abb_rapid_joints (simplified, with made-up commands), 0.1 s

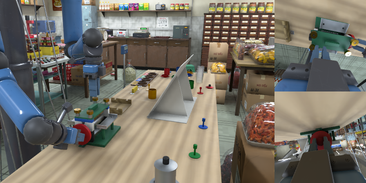R joints 10 5 63 52 -99 58, 376 -90 873, -23 83 -50, -96 -27 0, 24. L joints -30 -11 122 0 -112 46, 318 76 986, -1 1 -100, 27 -96 -1, 14. Torso joints 830. Base. Camera 972 -647 1273, -51 82 -28, 85 53 1
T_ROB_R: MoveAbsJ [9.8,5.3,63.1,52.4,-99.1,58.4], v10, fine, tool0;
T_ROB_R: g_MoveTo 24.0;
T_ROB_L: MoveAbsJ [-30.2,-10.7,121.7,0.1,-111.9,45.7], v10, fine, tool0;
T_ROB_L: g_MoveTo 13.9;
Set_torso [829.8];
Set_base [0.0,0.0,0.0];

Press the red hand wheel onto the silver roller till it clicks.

T_ROB_R: MoveAbsJ [9.9,5.4,63.1,52.4,-99.1,58.3], v10, fine, tool0;
T_ROB_R: g_MoveTo 0.0;
Set_base [0.0,0.1,0.0];
